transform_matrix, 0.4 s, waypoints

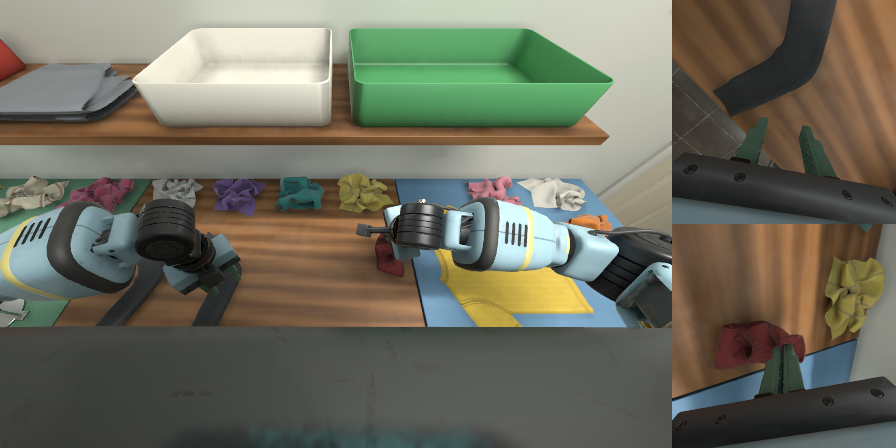R 469 -139 872, 48 0 -88, 86 20 47, 2. L 340 248 881, 0 0 -100, 65 -76 0, 41. Base. Head 0 54. Camera 155 0 1363, 58 0 -81, 0 -100 0
right matrix: -0.180 0.861 0.476 0.469 0.979 0.205 0.001 -0.139 -0.097 0.466 -0.880 0.872; gripper: 0.002
left matrix: 0.762 0.648 0.000 0.340 0.648 -0.762 -0.002 0.248 -0.001 0.001 -1.000 0.881; gripper: 0.041
base: 0.000 0.000 0.000
head: 0.002 0.949

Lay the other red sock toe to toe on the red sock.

right matrix: -0.113 0.839 0.533 0.417 0.991 0.134 -0.001 -0.149 -0.072 0.528 -0.846 0.872; gripper: 0.000
left matrix: 0.762 0.648 0.000 0.340 0.648 -0.762 -0.001 0.248 -0.001 0.001 -1.000 0.881
head: 0.001 0.948
